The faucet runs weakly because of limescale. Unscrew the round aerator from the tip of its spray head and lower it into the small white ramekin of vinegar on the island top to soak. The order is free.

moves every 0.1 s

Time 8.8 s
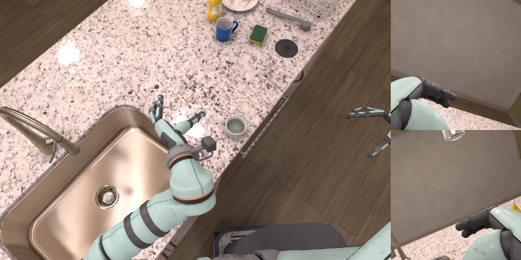C567 R596664319411538474469492595081t513490603i518589604m503590605e691706304 L492651329534534588593501463081t513510603i518411604m503411605e448672242

R501499499 L501498499
Lm500501500
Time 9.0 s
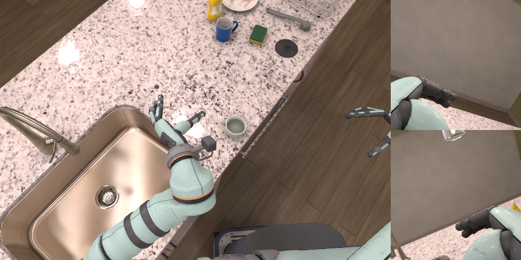C567 R596665319411538474469492595081t513490603i518589604m503590605e691706304 L492651329534534588593501463081t513510603i518411604m503411605e448672242

Li498500500m500516499
Li496500500m500537488
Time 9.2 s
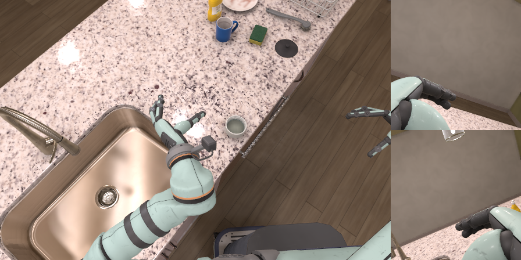C567 R596665319411538474469492595081t513490603i518589604m503590605e691706304 L492651329534534588593501463081t513510603i517411604m503419605e448672242

R500498498 Li496500500m501548468
Li497500500m502538463
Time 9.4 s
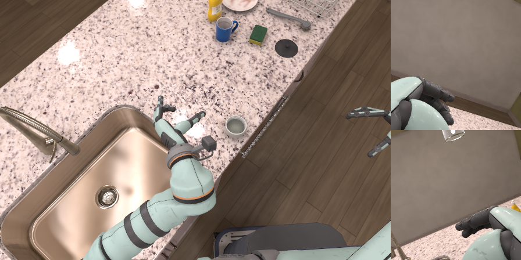C567 R596664319411538474469492595081t513490603i518589604m503590605e691706304 L492651329534534588593501463066t513510603i514411604m504454586e448672242

Lm502518471
hold
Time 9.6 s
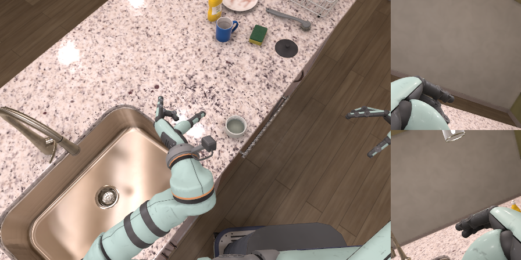C567 R596664319411538474469492595081t513490603i518589604m503590605e691706304 L492651329534534588593501463061t513510603i513411604m505463568e448672242

Lm500502494
Lm500500496
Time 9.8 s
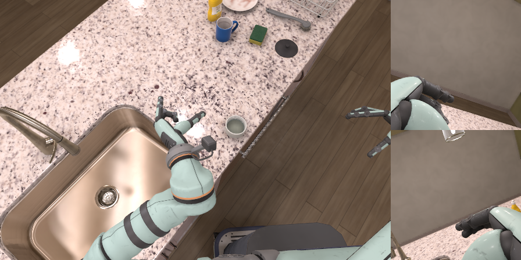C567 R596664319411538474469492595081t513490603i518589604m503590605e691706304 L492651329534534588593501463061t513511603i513411604m505464565e448672242

R501501499e504499497 L500501498
R501507499e511498492 L500507498e500510501
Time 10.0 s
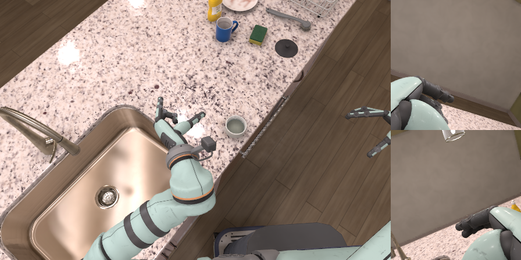C567 R596665319411538474469492595081t513490603i518589604m503590605e692706304 L491652329534534588593501463061t513511603i513411604m505463563e447673243

R501515499e514502490 L501515499e500517502
R501521499e513508490 L501521499e500523503
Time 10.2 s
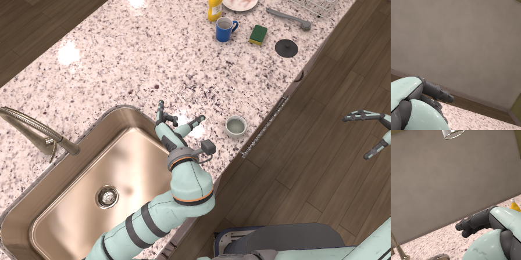C567 R596670319411538474469492595081t513490603i518589604m503590605e695706301 L492657329534534588593501463061t513511603i513411604m505463563e447677243

R501522499e511510491 L501522500e499524503
R501519500e508510494 L501519500e500521502
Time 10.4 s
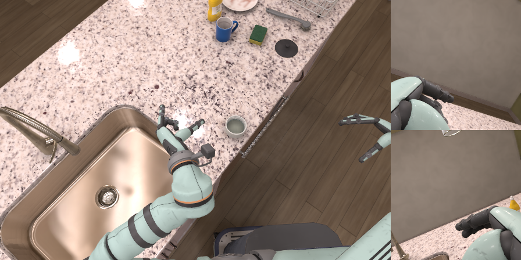C567 R596675319411538474469492595081t513490603i518589604m503590605e698708299 L492662329534534588593501463061t513511603i513411604m505463563e447682244

R501518500e506511497 L501518499e500521502
R500519499e505513498 L500518499e500523503
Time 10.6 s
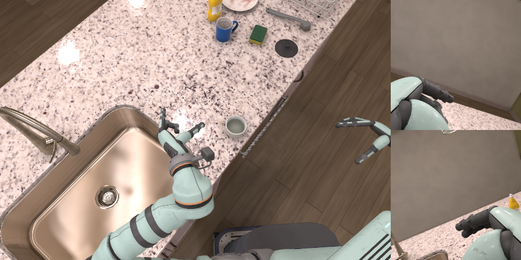C567 R596680319411538474470492595081t513490603i518589604m503590605e699711298 L492667329534534587593501463061t513511603i513411604m505463563e447687244

R500519499e505513498 L500518499e500523504
R501518499e505512497 L500519499e499523504
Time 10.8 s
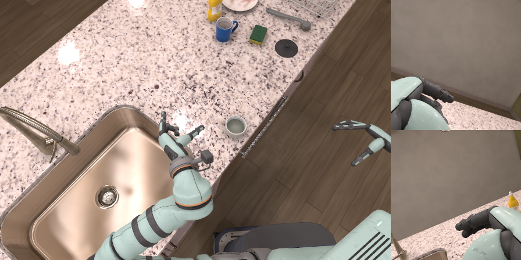C567 R596685319411538474470493595081t513490603i518589604m503590605e700714298 L492672330534534588593501463061t513511603i513411604m505463563e447693245

R501515498e505510497 L501516498e500520503
R501511497e504507499 L501511497e500517503
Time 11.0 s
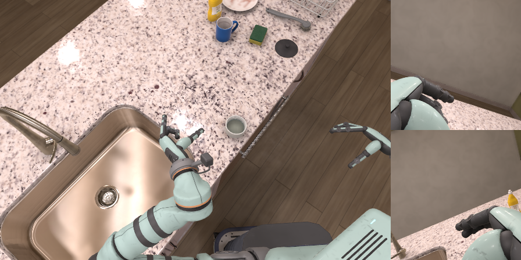C567 R596688319411538474470493595081t513490603i518589604m503590605e702717297 L492676329534534587593501463061t513511603i513411604m505463563e447697245

R501506497e503503499 L501505497e501512503
Re502498498 Le500504501
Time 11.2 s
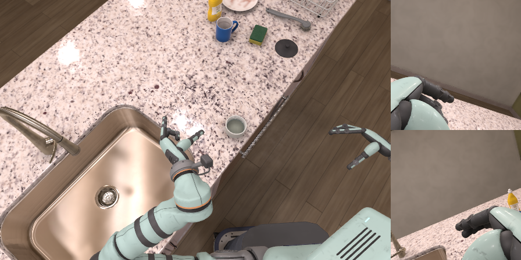C567 R596690319411538474470492595081t513490603i518589604m503590605e702718297 L492677329534534587593501463061t513511603i513411604m505463563e447700246

R500498498
L500498498
